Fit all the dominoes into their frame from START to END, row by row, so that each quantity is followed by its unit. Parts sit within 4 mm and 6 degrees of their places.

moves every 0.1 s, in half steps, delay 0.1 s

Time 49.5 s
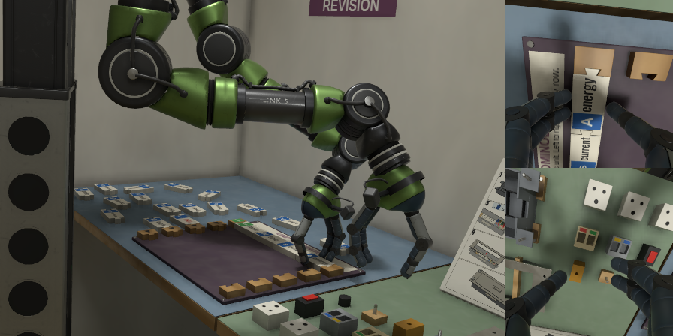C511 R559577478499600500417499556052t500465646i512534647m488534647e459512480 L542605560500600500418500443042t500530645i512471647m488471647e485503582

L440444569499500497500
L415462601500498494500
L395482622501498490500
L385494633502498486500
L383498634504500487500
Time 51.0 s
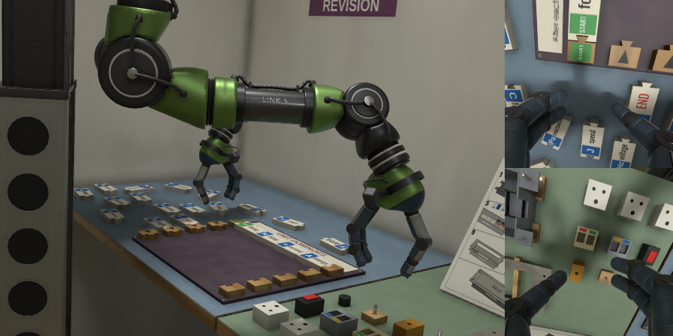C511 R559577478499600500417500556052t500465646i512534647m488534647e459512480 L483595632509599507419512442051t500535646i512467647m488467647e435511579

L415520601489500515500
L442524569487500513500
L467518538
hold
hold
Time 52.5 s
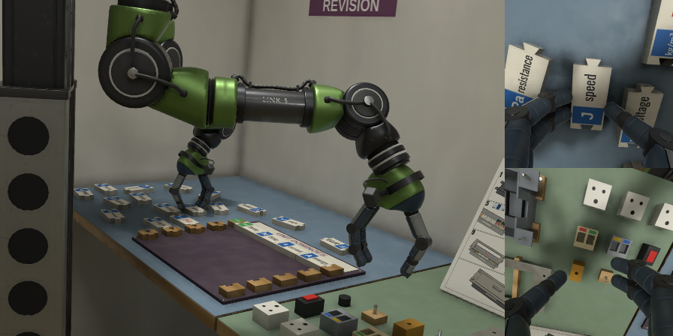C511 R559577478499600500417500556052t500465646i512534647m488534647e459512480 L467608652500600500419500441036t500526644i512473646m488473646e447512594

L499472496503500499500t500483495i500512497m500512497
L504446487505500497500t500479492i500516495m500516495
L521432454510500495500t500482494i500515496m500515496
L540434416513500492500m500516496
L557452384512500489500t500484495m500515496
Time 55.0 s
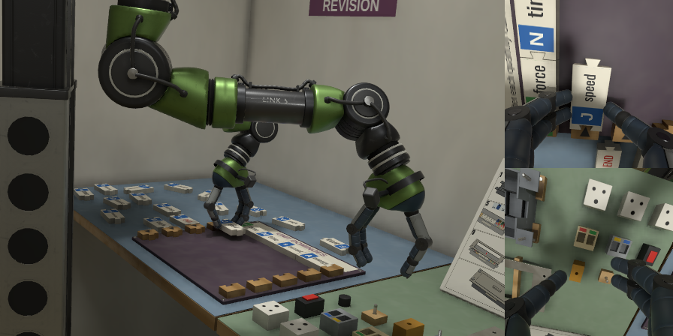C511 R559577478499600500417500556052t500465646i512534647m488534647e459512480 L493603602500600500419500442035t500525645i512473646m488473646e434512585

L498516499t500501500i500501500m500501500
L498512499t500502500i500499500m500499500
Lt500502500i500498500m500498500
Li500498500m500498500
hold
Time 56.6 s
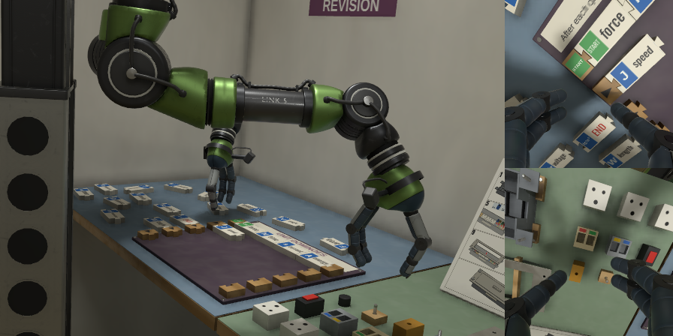C511 R559577478499600500417500556052t500465646i512534647m488534647e459512480 L486594621504600503477504403051t500535645i512466647m488466647e433511576

L460500609494380504500
L459498609495380503500
L459498609497380501500
L459498607499380502500
L459500607502380501500
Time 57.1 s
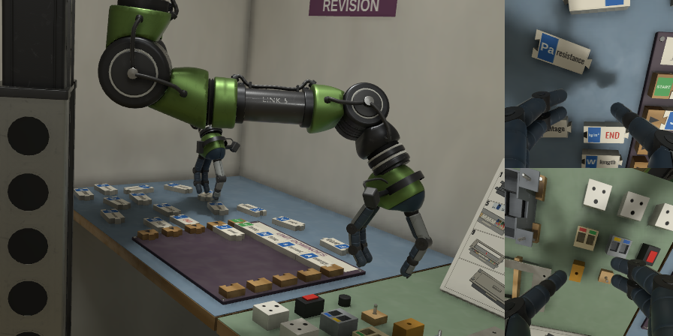C511 R559577478499600500417500556052t500465646i512534647m488534647e459512480 L478595644500600500562500421051t500535645i512466647m488466647e441512580

L459500607502380501500
L459498607502380501500
L461498607502380501500
L461498607502380501500
L461498607504380501500
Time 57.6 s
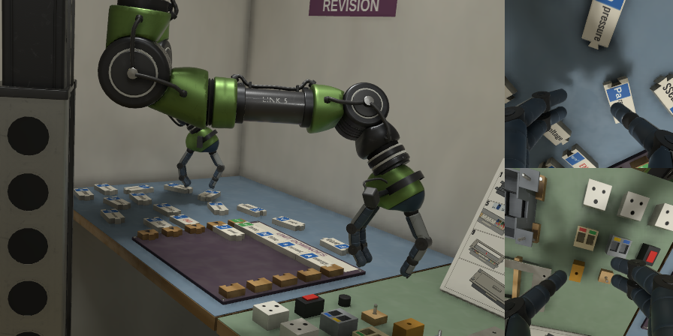C511 R559577478499600500417500556052t500465646i512534647m488534647e459512480 L470595667500600499600500499051t500535645i512466647m488466647e444512586

L461498607504380501500
L464500604504382501500
L469512589504400501500
L478522569504424501500
L486520542504454501500
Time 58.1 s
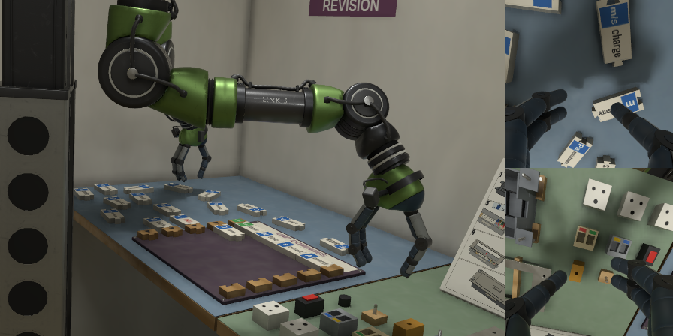C511 R559577478499600500417500556052t500465646i512534647m488534647e459512480 L462595687500600498570501571051t500535645i512466647m488466647e445512595

hold
hold
hold
hold
hold
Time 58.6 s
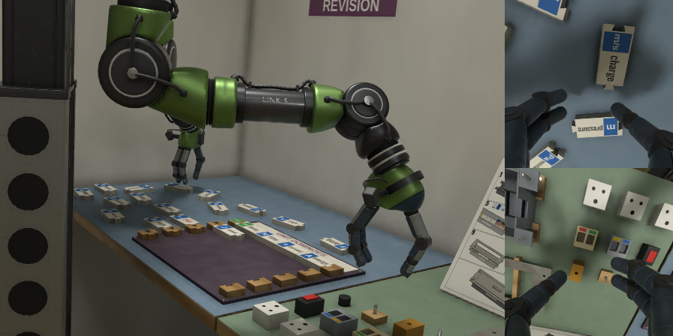C511 R559577478499600500417500556052t500465646i512534647m488534647e459512480 L460598695500600500549500587051t500535645i512466647m488466647e445512599

hold
B498504500
B493515500
B488529501
B485536501
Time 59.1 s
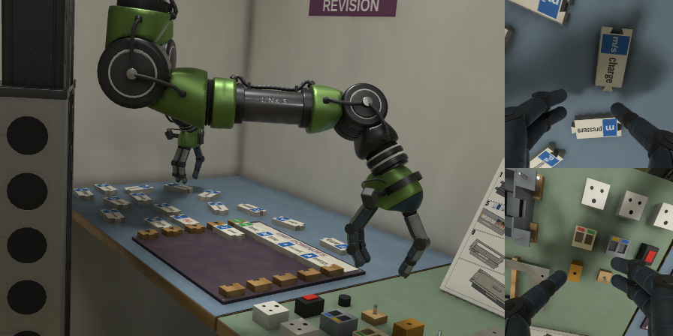C511 R558578480499600500417499556052t500465646i512534647m488534647e458512482 L459597696499600500549500587051t500535645i512466647m488466647e443512601

B485534501
L496504507 B490523500
hold
hold
hold
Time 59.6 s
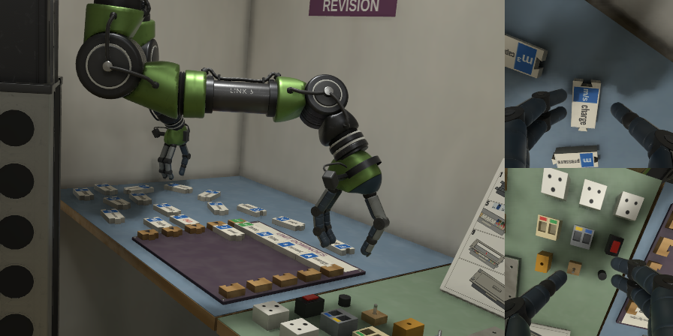C511 R546576496500600499417501556052t500465646i512534647m488534647e449512495 L448599712501600499549501587051t500535645i512466647m488466647e434512614

hold
hold
hold
hold
hold
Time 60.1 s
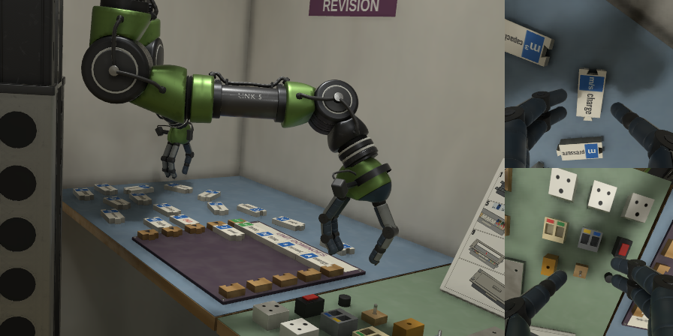C511 R549577492499600500417499556052t500465646i512534647m488534647e449512494 L450598708500600500549500587051t500535645i512466647m488466647e435512613

hold
hold
hold
hold
hold
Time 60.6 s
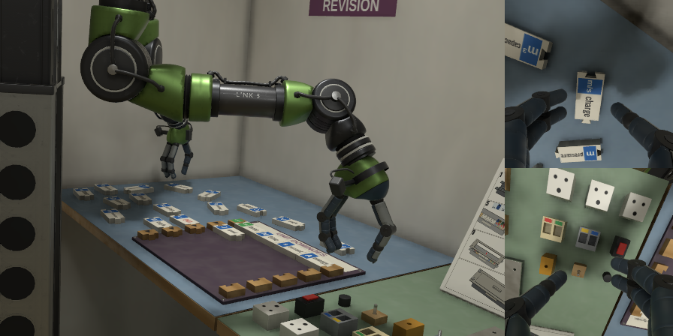C511 R549577492499600500417499556052t500465646i512534647m488534647e449512494 L450598709500600500549500587051t500535645i512466647m488466647e434512613

L495526503t500499500i500501500m500501500
L493548502t500494499i500505499m500505499
L496558501t500498500i500502500m500502500
L498548499t500491499i500508499m500507499
L498532499t500498501i500502501m500502501
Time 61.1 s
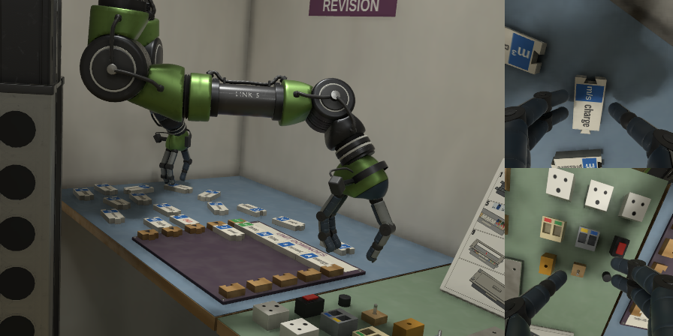C511 R549577493499600500417500556052t500465646i512534647m488534647e449512494 L449604709500600500549500587045t500531645i512469646m488469646e435511616

Lt500496501i500504501m500504501
Lt500500501i500501500m500501500
L499492497t500488497i500509498m500509498
L500462494500506500500t500479492i500517495m500516495
L505430485500520500500t500478492i500517495m500517495
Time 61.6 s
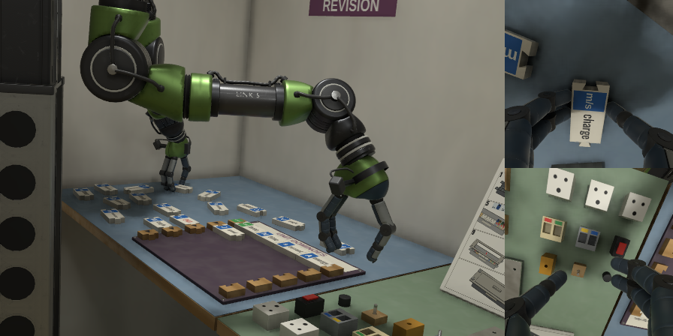C511 R549577493499600500417500556052t500465646i512534647m488534647e449512494 L449608709500600500549500587037t500527645i512473646m488473646e435511619

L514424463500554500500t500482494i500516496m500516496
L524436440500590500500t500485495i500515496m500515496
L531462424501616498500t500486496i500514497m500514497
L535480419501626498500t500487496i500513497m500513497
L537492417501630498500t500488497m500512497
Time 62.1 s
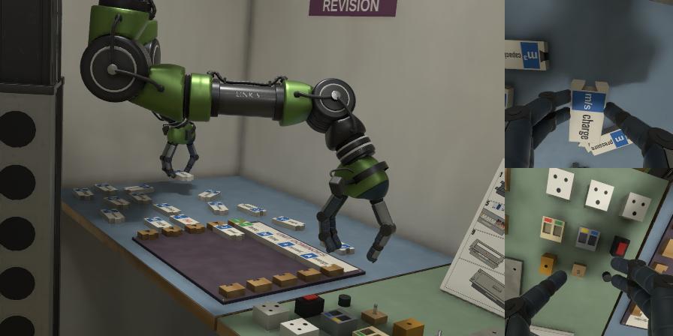C511 R549577493499600500417500556052t500465646i512534647m488534647e449512494 L453596701499600500581501558035t500525644i512473646m488473646e434512609

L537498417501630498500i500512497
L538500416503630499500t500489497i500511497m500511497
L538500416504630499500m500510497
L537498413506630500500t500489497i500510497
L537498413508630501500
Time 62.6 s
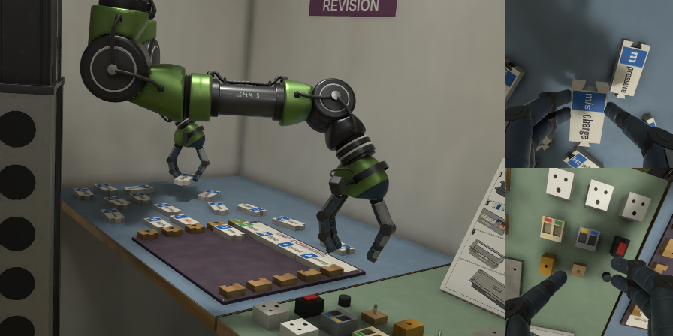C511 R549577493499600500417500556052t500465646i512534647m488534647e449512494 L461595684500600504595502468035t500525645i512474646m488474646e434512606

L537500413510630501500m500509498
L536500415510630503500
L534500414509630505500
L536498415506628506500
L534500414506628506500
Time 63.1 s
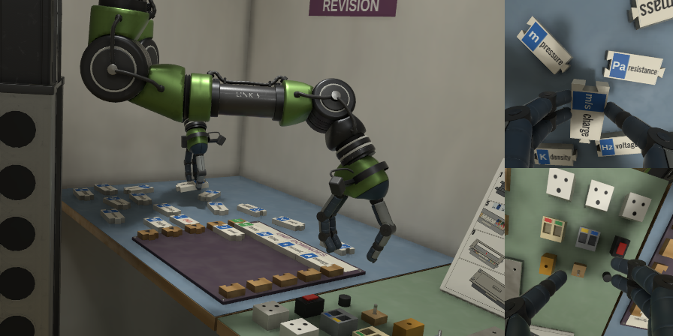C511 R549577493499600500417500556052t500465646i512534647m488534647e449512494 L469595666504599510528509404035t500526645i512474646m488473646e433512600

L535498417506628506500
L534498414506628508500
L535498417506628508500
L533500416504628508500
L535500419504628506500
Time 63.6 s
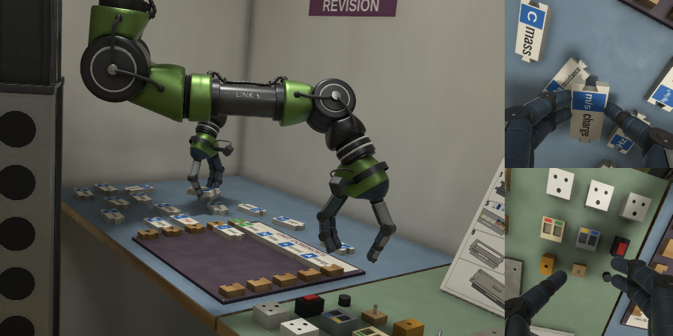C511 R549577493499600500417500556052t500465646i512534647m488534647e449512494 L477595648508599510438513423035t500526645i512474646m488473646e427512596

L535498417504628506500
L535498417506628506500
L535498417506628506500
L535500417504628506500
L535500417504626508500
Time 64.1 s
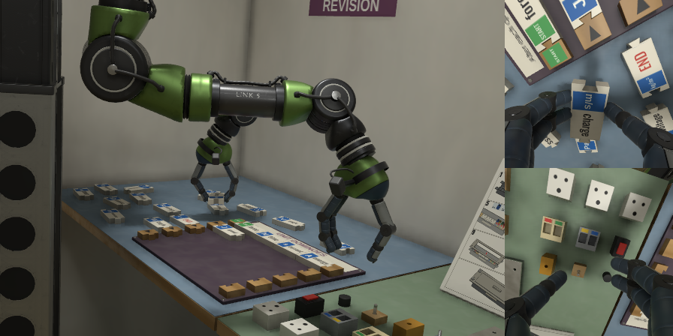C511 R549577493499600500417500556052t500465646i512534647m488534647e449512494 L485595630510599505401510507035t500526645i512474646m488473646e420511598

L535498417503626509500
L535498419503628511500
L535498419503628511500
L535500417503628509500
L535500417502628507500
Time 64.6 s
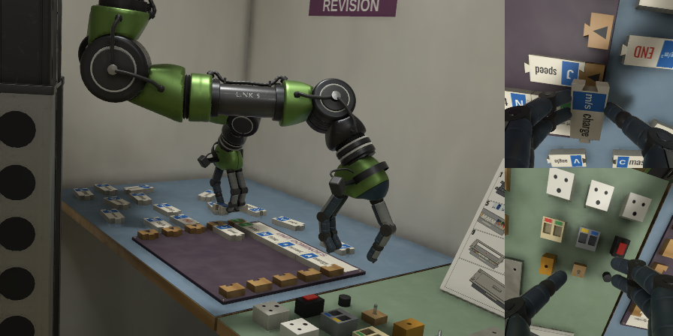C511 R549577493499600500417500556052t500465646i512534647m488534647e449512494 L493595613505600500447502585035t500526645i512474646m488473646e418511604

L535498417501628504500
L535498417501628504500
L535498417499628502500
L534504421500624500500
L528524433499604497500
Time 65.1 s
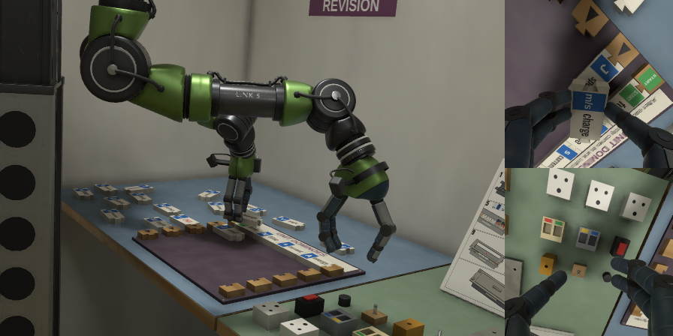C511 R549577493499600500417500556052t500465646i512534647m488534647e449512494 L501595595499600501539500592035t500526645i512474646m488473646e419511609

L520542450499580497500
L512538470496548499500
hold
hold
hold
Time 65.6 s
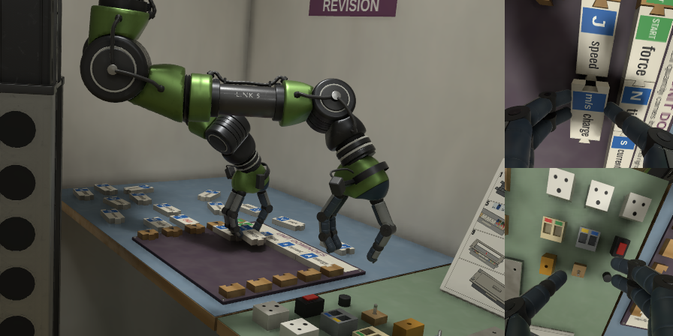C511 R549577492499600500417500556052t500465646i512534647m488534647e449512494 L505601585500600501581500558035t500526645i512474646m488473646e420511609

hold
hold
hold
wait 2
L498496499495500496500
L497494501491500495500
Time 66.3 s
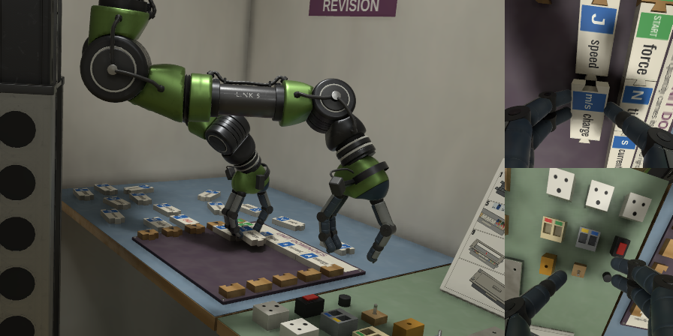C511 R549577492499600500417500556052t500465646i512534647m488534647e449512494 L505601585500600500581500558035t500526645i512474646m488473646e420511609

L499496504487500494500
L499498504485500493500
L497502503
L497504501494500498500
hold
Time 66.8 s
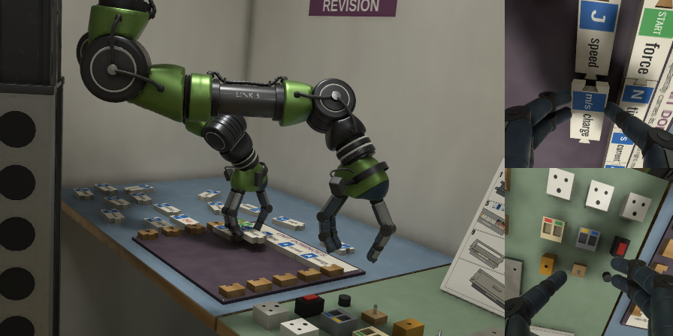C511 R549577493499600500417500556052t500465646i512534647m488534647e449512494 L505601585503600492581502558035t500526645i512474646m488473646e416510610

hold
hold
L497498503
L494500506500498500500
L494502506
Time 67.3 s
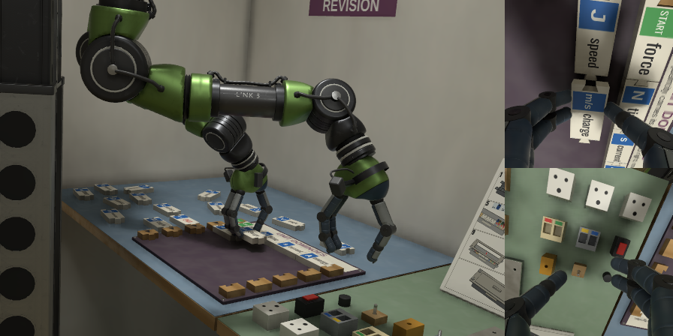C511 R549577492499600500417500556052t500465646i512534647m488534647e449512494 L505601585503600491581503558035t500526645i512474646m488473646e416510610

L494506504
L497508501
L498510499
L498514499
L498516499t500492498i500507498m500508498
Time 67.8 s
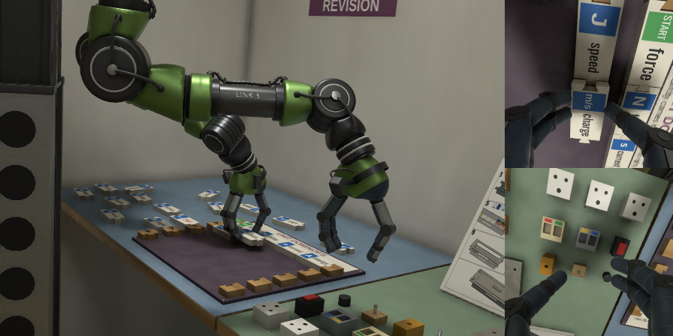C511 R549577493499600500417500556052t500465646i512534647m488534647e449512494 L505603586503600491581503559035t500526645i512474646m488473646e416510610

L498518499t500497500i500503500m500503500
L498516499t500501500i500499500m500499500
Lt500502500i500498500m500498500
Lm500498500
Li500499500
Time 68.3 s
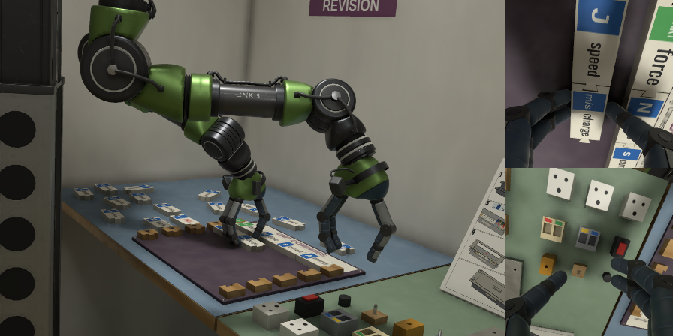C511 R549577493499600500417500556052t500465646i512534647m488534647e449512494 L505606586503600491581503559040t500528645i512471646m488471647e417511609

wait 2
L497478501
L498458506t500505500i500497500m500497500
L502438534500498500500t500506500i500495500m500495500
L503436570502496501500t500506500
L504452611504494501500
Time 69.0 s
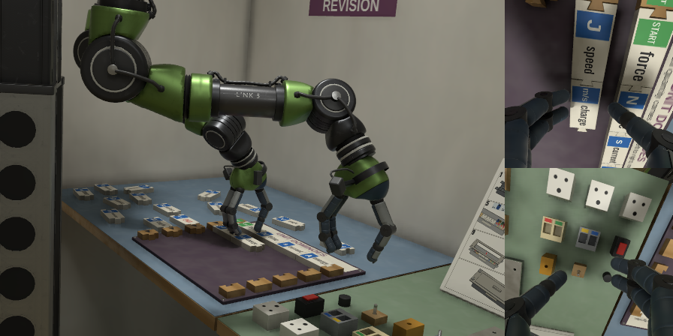C511 R549577492499600500417499556052t500465646i512534647m488534647e449512494 L505599589503600491581503559047t500532645i512468647m488468647e415510610

L508472639506494502500
L508490658508494502500
L510496665508492502500
L509498667508492502500
L509500667508492501500
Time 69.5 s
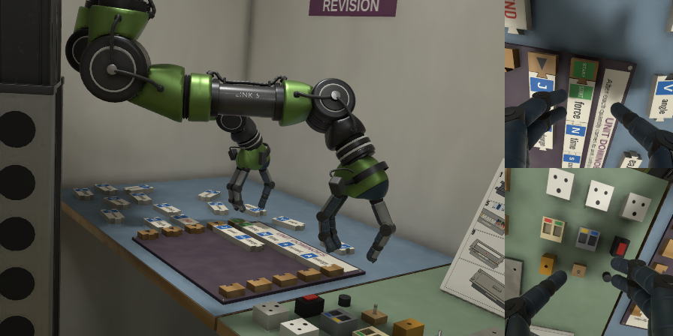C511 R549577493499600500417500556052t500465646i512534647m488534647e449512494 L507595619502600494578503563051t500535645i512467646m488466647e411509600

L509500667510492501500
L508502664510492503500
L507512641508494502500
L505522609506496502500
L502522566
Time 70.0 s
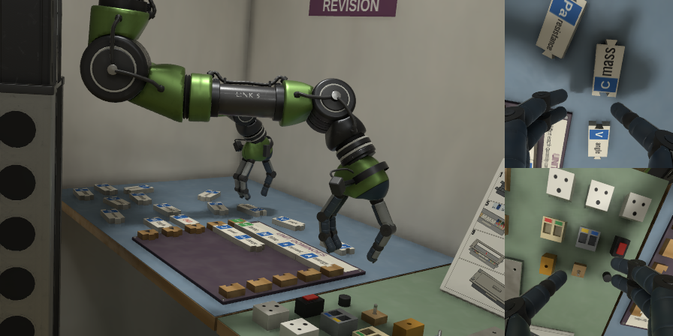C511 R549577493499600500417500556052t500465646i512534647m488534647e449512494 L509596652500600498574501567051t500535645i512467646m488466647e425512598

hold
hold
hold
hold
hold
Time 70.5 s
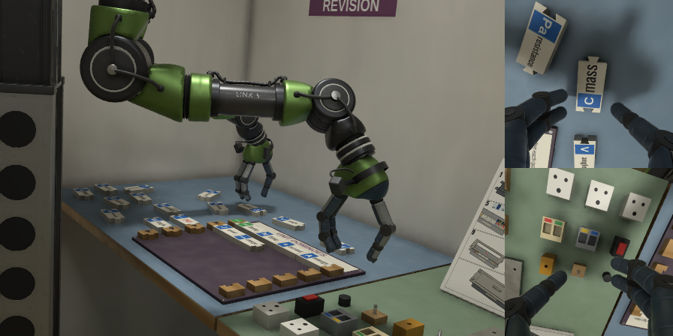C511 R549577493499600500417500556052t500465646i512534647m488534647e449512494 L509598658500600499574500568051t500535645i512467646m488466647e430512600

L500524500t500498500i500501500m500502500
L501546503t500494499i500505499m500505499
L499556502t500498500i500502500m500502500
L500548500t500491499i500507499m500507499
L498532499t500498501i500502501m500502501
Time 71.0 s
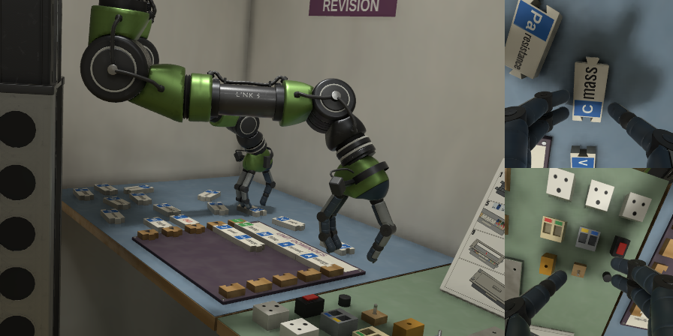C511 R549577493499600500417500556052t500465646i512534647m488534647e449512494 L510605659500600499574500567045t500531645i512469646m488469646e432512602

L498516499t500496501i500504501m500504501
Lt500501501i500501501m500500501
L499494497501498498500t500489497i500508498m500509498
L498464493500494500500t500480493i500515495m500516495
L499434485500486500500t500479492i500515495m500516495
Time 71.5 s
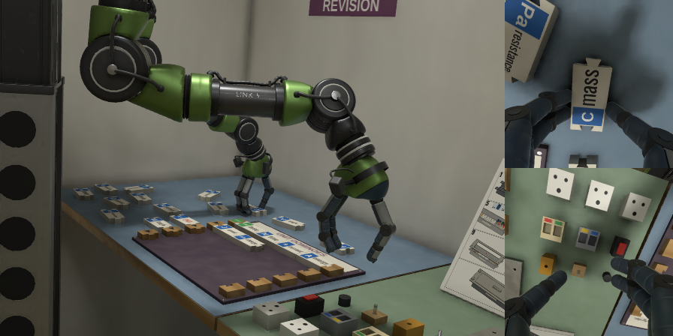C511 R549577493499600500417500556052t500465646i512534647m488534647e449512494 L509608659500600500573500568036t500526645i512473647m488473647e434512603

L501428465500468500500t500482494m500515496
L502440442500446500500t500485496i500513497m500513497
L504460422500424500500t500486496i500512497
L507478408502410501500t500487497m500512497
L510488396502396501500i500511497
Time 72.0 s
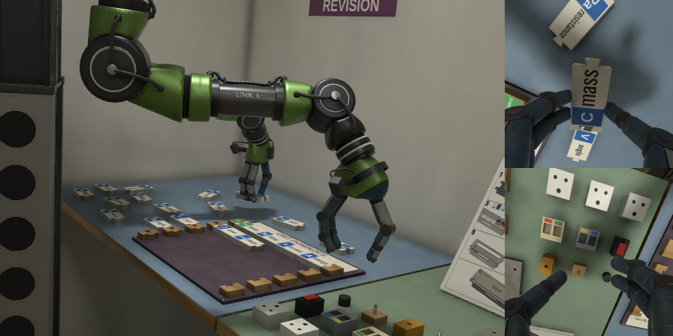C511 R549577493499600500417500556052t500465646i512534647m488534647e449512494 L510596648500600499547501588035t500525644i512473646m488474647e427512600

L512496384500384500500t500488497m500511497
L511498375499376497500i500510498
L508498370499372496500m500510498
L507498368495370490500t500489497
L507498368492372485500
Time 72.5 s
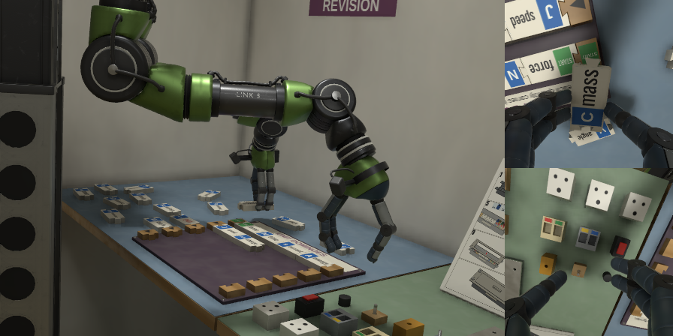C511 R549577493499600500417500556052t500465646i512534647m488534647e449512494 L513595623503600500463501593035t500525645i512473646m488474647e434512603

L505498367488372486500
L505500367482372490500i500509498m500509498
L507500368478372495500t500490498
L507500368477372501500
L510500366480372510500
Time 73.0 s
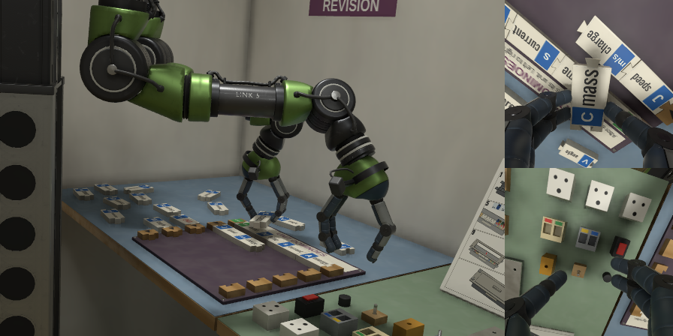C511 R549577492499600500417500556052t500465646i512534647m488534647e449512494 L515595595514599501404513524035t500526645i512473647m488474647e442512602

L509502368485372520500t500490497i500508498
L507518387489392522500t500491497m500508498
L506538411494416519500i500507498
L501538446494448513500t500492498
Lt500491498i500508498
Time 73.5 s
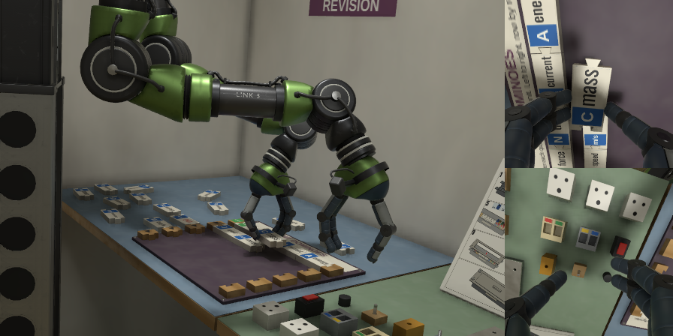C511 R549577492499600500417500556052t500465646i512534647m488534647e449512494 L516599571502600502414502448035t500526645i512473647m488473647e452510598

L499508489496490501500t500490498m500509498
Lt500490497
hold
hold
L501502498
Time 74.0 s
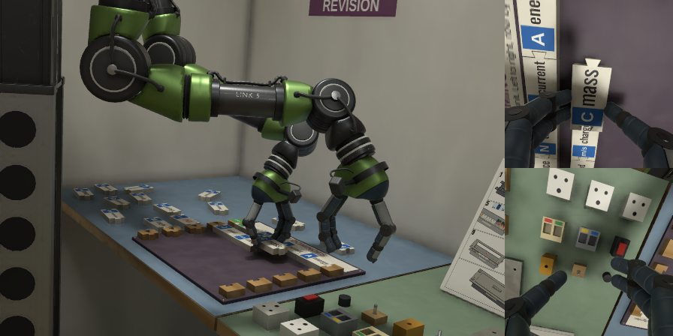C511 R549577492499600500417500556052t500465646i512534647m488534647e449512494 L516601569500600500418500442035t500526645i512473646m488474647e454510598

L501506498500498500500
L501510498
L498510499
L498512499
L497516501t500493498i500507498m500507498
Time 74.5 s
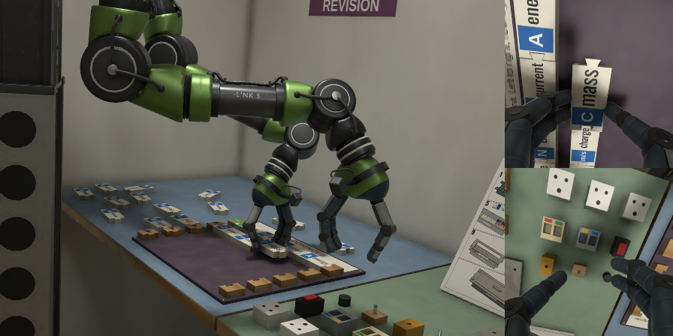C511 R549577492499600500417499556052t500465646i512534647m488534647e449512494 L517603569500600500419500441035t500526645i512473646m488474647e455510597

L497518501t500498500i500502500m500502500
L500516500t500501500i500499500m500499500
Lt500502500i500498500m500498500
L498504499i500498500m500498500
hold
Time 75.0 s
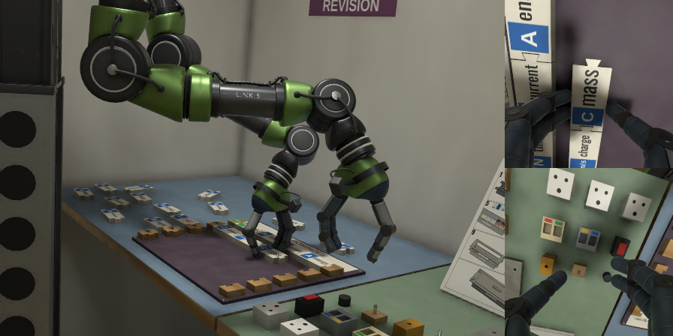C511 R549577492499600500417500556052t500465646i512534647m488534647e449512494 L517606569500600500419500441039t500528645i512472647m488472647e457509597

hold
Li500499500
L497496501i500499500
L497478501
L494456504t500504500i500496500m500496500
L482440530t500506500i500495500m500495500
L466436560501500498500i500496500
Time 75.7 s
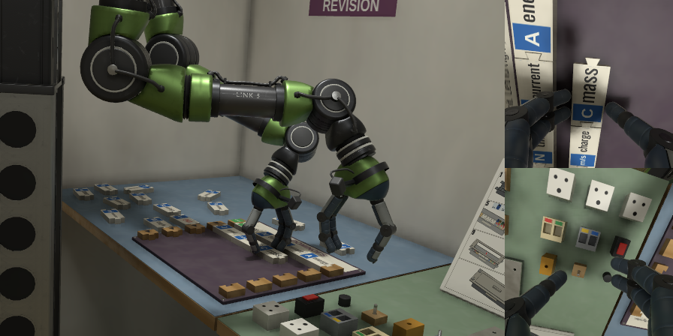C511 R549577492499600500417499556052t500465646i512534647m488534647e449512494 L516604569500600500419500441042t500529645i512470647m488471647e455510597

L443452597500500494500
L427472621499500491500t500502501
L414490636502500488500
L409498639502498486500
L404500635506498489500
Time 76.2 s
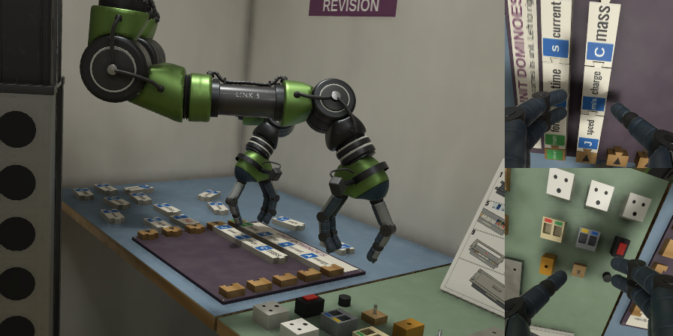C511 R549577492499600500417499556052t500465646i512534647m488534647e449512494 L506595588505600499419504441051t500535646i512466647m488466647e435512603

L403500632506498494500
L399500631509500497500
L396500628510500501500
L392500625510500503500
L389500624509498505500
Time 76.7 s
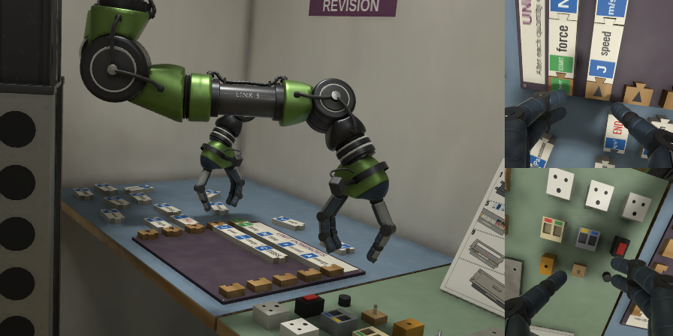C511 R549577493499600500417499556052t500465646i512534647m488534647e449512494 L486595617511599502420510441052t500535646i512466647m488466647e417511596

L385502621511498506500
L382502617510498507500
L381500615508500509500
L378500612505500510500
L374500611501500511500
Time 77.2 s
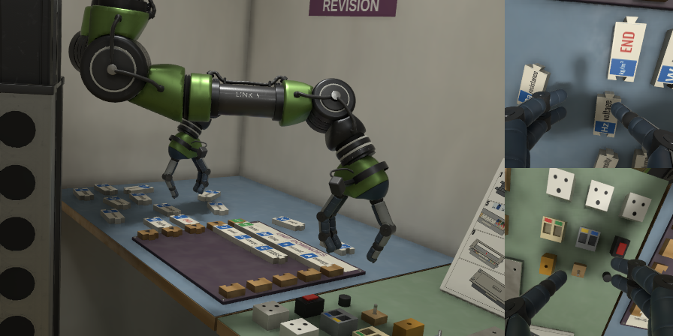C511 R549577493499600500417500556052t500465646i512534647m488534647e449512494 L462595643508599507420511441052t500535646i512466647m488466647e420510586

L373500608498500512500
L369500605494500511500
L366500602491500510500
L363500599489498507500
L360500595492498506500
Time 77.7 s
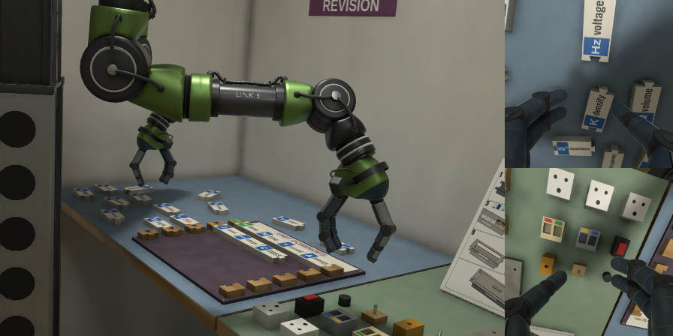C511 R549577493499600500417499556052t500465646i512534647m488534647e449512494 L436595665502600504420504441052t500535646i512466647m488466647e432512593

L357500592
L358502587497500503500
L379512570
L406522551
L442520530
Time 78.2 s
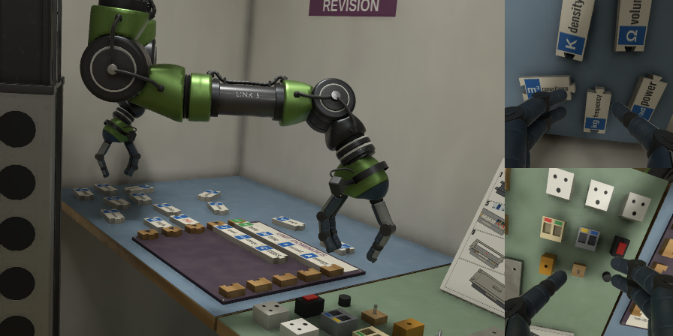C511 R549577493499600500417500556052t500465646i512534647m488534647e449512494 L407596684501600500420501440052t500535646i512466647m488466647e432511614

L470512514
hold
hold
hold
hold
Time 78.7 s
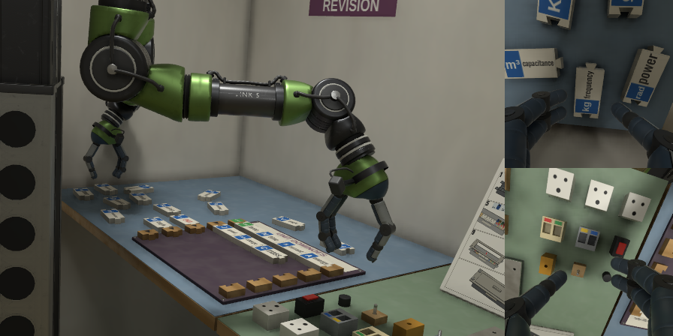C511 R549577493499600500417500556052t500465646i512534647m488534647e449512494 L400599688500600500420500440052t500535646i512466647m488466647e430510621

L500522500t500497500i500502500m500502500
L500542500t500493498i500505499m500505499
L500552500t500497500i500502500m500502500
L500546500t500491498i500507499m500507499
L498532499t500498500i500502500m500503500
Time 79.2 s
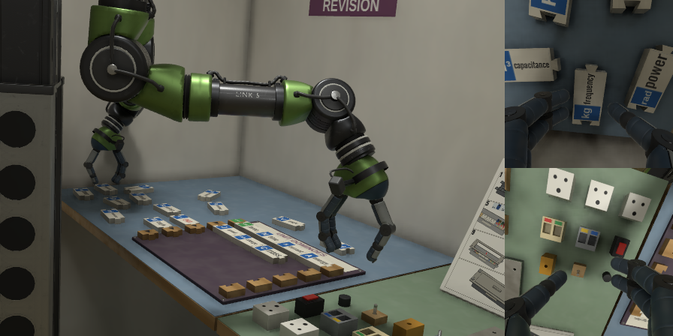C511 R549577493499600500417500556052t500465646i512534647m488534647e449512494 L400604688500600500420500440044t500530645i512469646m488469646e429510624

L499516497t500496500i500504500m500505500
Lt500500501i500500501m500501500
L501494496t500489497i500508498m500508498
L504468493t500481493i500515496m500515496
L514440488t500479492i500516495m500516495
